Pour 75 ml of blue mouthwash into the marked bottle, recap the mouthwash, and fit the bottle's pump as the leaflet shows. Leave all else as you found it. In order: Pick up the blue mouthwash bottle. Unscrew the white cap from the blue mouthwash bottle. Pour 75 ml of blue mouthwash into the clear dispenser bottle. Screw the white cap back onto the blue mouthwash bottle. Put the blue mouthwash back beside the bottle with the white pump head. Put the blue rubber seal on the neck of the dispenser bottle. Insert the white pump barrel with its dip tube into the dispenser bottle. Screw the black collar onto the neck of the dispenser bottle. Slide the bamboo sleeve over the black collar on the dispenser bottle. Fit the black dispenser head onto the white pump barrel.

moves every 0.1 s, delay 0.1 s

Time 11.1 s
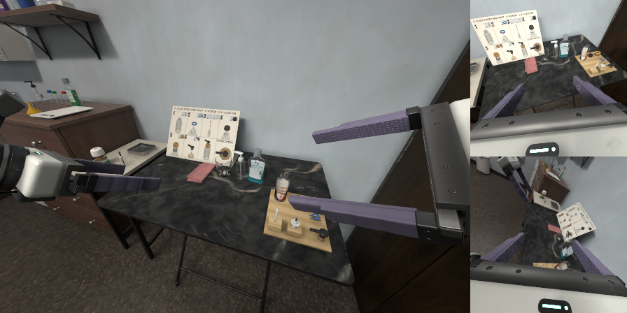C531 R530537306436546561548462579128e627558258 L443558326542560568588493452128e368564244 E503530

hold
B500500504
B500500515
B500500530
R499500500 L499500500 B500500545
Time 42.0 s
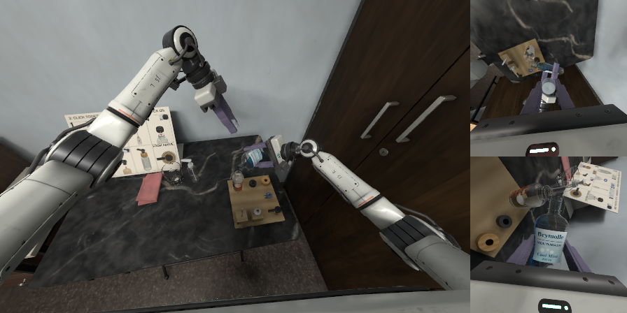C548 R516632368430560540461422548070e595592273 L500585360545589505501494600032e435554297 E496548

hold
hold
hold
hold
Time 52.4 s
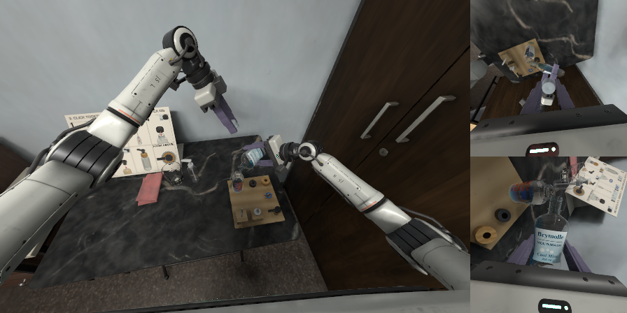C548 R516629368435560547454420539070e597592272 L500585360545589505501494600032e435554297 E496548

hold
hold
hold
hold
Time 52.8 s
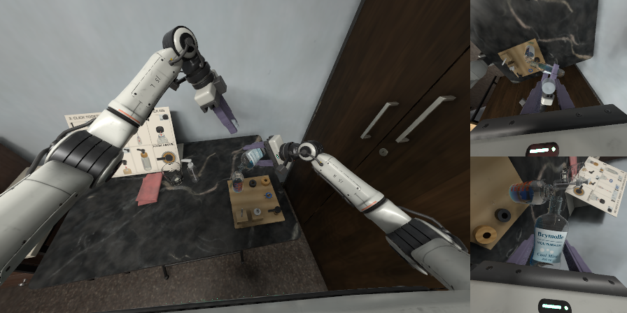C548 R516629368435560547454420539070e597592272 L500585360545589505501494600032e435554297 E496548

hold
hold
hold
hold
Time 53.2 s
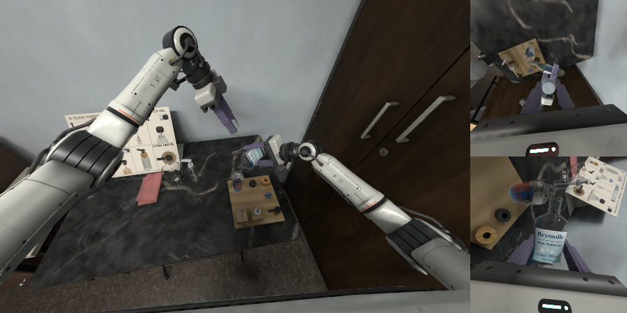C548 R516629368435560547454420539070e597592272 L500585360545589505501494600032e435554297 E496548

hold
hold
hold
hold
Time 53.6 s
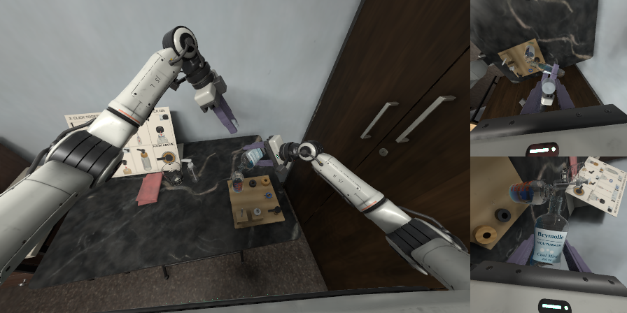C548 R516629368435560547454420539070e597592272 L500585360545589505501494600032e435554297 E496548

R500502500497500502500
R500504500495500503500
R500504500493500505500
R500505500491500507500
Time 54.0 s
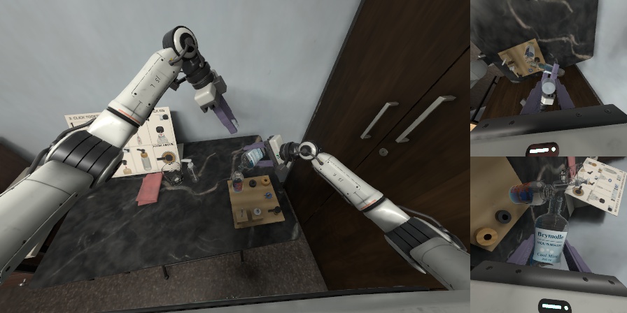C548 R516630368434560545456420542070e596592272 L500585360545589505501494600032e435554297 E496548

R500506499489500508500
R499505499488500509500
R499502498487500510500
R499500498486500511500
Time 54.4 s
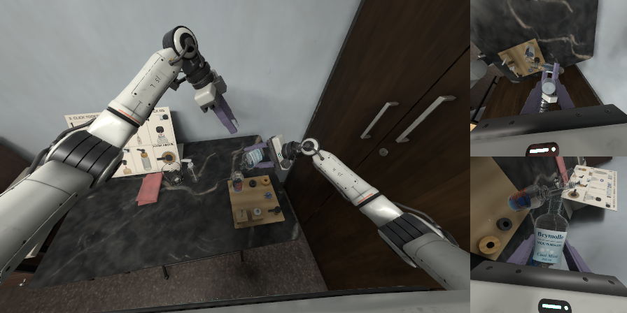C548 R516632368427558535466423554070e594592275 L500585360545589505501494600032e435554297 E496548

R498498498486500511500
R499496499486500510500
R498495497486500509500
R498494497486502508500
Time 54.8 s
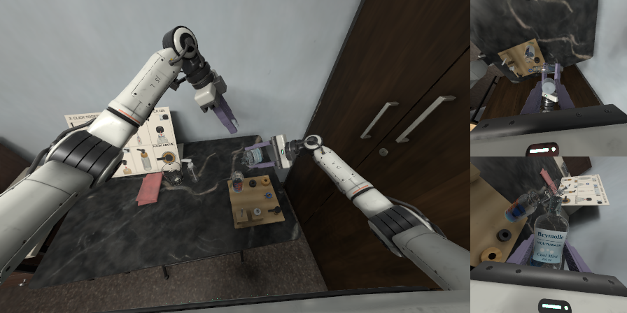C548 R515631367417551522479434572070e588590280 L500585360545589505501494600032e435554297 E496548

R496493497485503506500
R496491497484504504500
R496490496483505503500
R496490496483505503500
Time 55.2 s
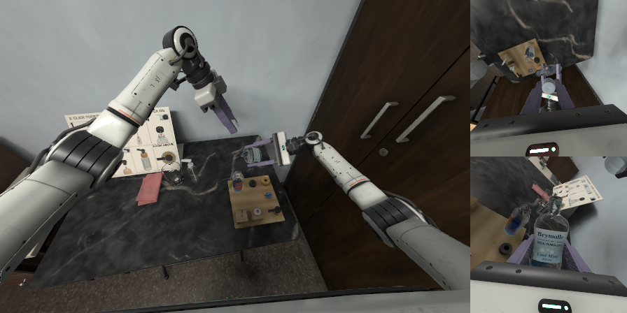C548 R513628366413548515488451586070e587588283 L500585360545589505501494600032e435554297 E496548

R495490495484504503500
R495490495484504503500
R495489496484505503500e496499503
R496489496484505503500
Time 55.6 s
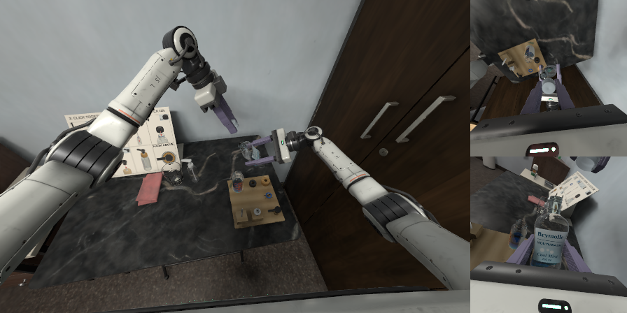C548 R512624364412547510495471596070e587586284 L500585360545589505501494600032e435554297 E496548

R496491496486504503500 L502504500
R497493498490503502500 L504508500
R498496498494501502500 L505511500
R499498499498500501500 L506512501
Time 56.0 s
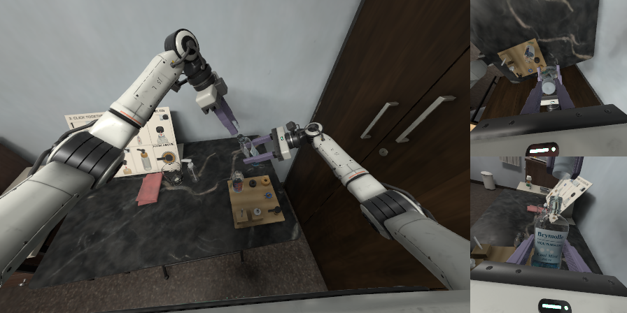C548 R510620363411545506502491600070e586586285 L501587360545589505501494600032e435555297 E496548

L506511501
L505509500
L502506500
hold
